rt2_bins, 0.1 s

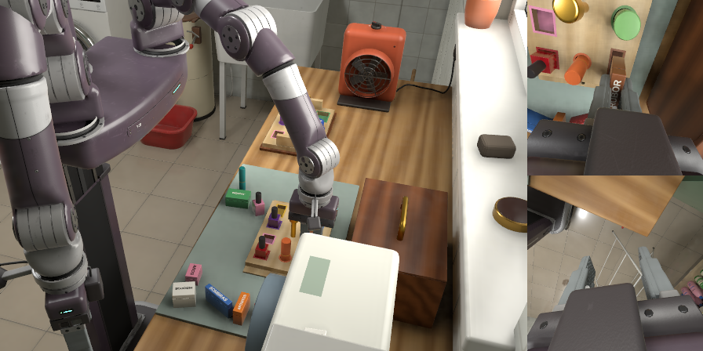R 234 -470 1062, 0 0 -100, 57 -82 0, 60. L 497 -43 939, 0 0 -100, 100 2 0, 15. Base. Camera 635 -853 1722, -23 77 -60, 95 30 1

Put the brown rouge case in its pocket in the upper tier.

0 128 128 128 128 128 128 92 128 128 125 128 128 128 255 128 128 128
